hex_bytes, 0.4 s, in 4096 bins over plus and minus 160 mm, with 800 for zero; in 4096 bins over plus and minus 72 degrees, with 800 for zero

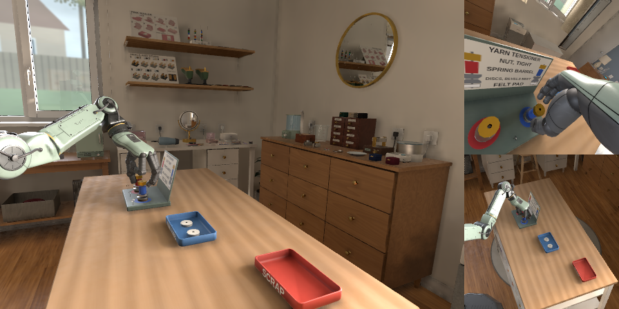R -295 255 895, 1 100 0, 94 -1 -33, 50, tips 19 22 148, 30 90 150, 8 90 150, -14 49 80. Base. Camera 345, 0 18 98, 100 -2 0

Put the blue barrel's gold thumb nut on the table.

800800800800800800B9780188080080077B80080076F800800800800800800800
